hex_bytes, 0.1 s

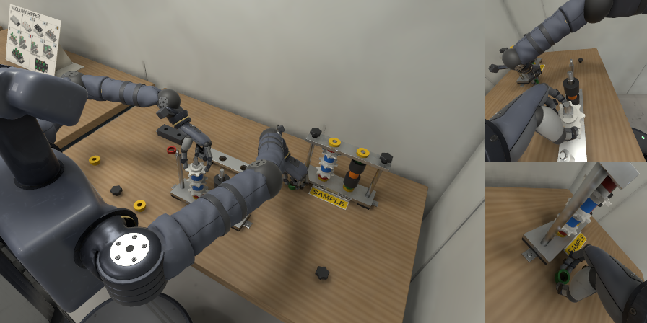R 223 831 772, 0 100 0, 96 0 -26, 25, tips 15 25 124, 24 65 125, 6 65 125, -10 40 62, -21 39 57. L -116 690 702, -6 88 -48, -99 1 14, 34, tips 16 -13 124, 15 -79 126, 7 -45 63, -10 -43 56, -22 -41 51. Camera 849, 3 69 73, 100 -4 0

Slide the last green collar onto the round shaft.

800800800800800800E4C8008008008008008008008008008017FF7EF800800800800800800800800800CEA800800800800800800800800800800800800800800800
